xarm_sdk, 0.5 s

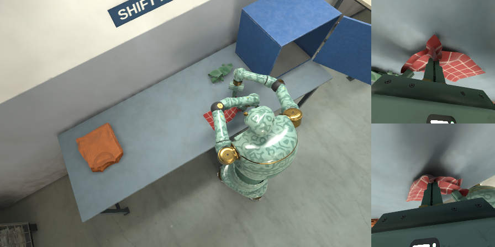R 519 -122 73, -31 36 -88, -74 -67 -1, 2. L 424 -106 69, 37 21 -91, -50 87 0, 2. Base. Camera -107 479 1547, 39 -9 -92, -47 -87 -11
right.set_servo_cartesian([519.2, -122.4, 72.5, -179.4, 28.5, -47.8])
right.set_gripper_position(13)
left.set_servo_cartesian([424.2, -106.4, 69.0, -179.8, 25.0, -150.0])
left.set_gripper_position(17)
base.move(0.0, 0.0, 0.0)

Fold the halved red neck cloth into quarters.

right.set_servo_cartesian([519.0, -120.5, 80.9, -179.5, 28.6, -47.8])
right.set_gripper_position(0)
left.set_servo_cartesian([424.0, -103.5, 77.5, -180.0, 25.0, -150.0])
left.set_gripper_position(0)
base.move(0.0, 0.1, 0.0)
